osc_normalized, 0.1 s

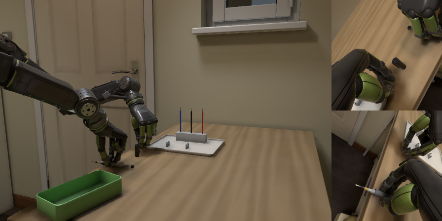R 526 113 14, -1 0 -100, 24 97 0, 6, tips 12 34 124, 21 54 125, 4 55 124, -11 43 56, -22 42 51. L 579 260 31, 0 0 -100, -78 63 -1, 2, tips 14 -37 124, 24 -53 126, 6 -55 126, -10 -42 59, -22 -41 53. Base. Camera 929 -666 317, -27 95 -17, 96 27 -2

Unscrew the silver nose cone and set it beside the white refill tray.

[0.000, 0.000, 0.000, 0.000, 0.000, 0.000, 1.00, 0.000, 0.000, 0.000, 0.000, 0.000, 0.000, 0.000, 0.000, 0.000, 0.000, 0.000, 0.000, 0.000, 0.000, 0.000, 0.001, 0.002, -0.019, 0.000, 0.000, 0.000, 1.00, 0.000, 0.000, 0.000, 0.000, 0.000, 0.000, 0.000, 0.000, 0.000, 0.000, 0.000, 0.000, 0.000, 0.000, 0.000, 0.000, 0.000, 0.000]
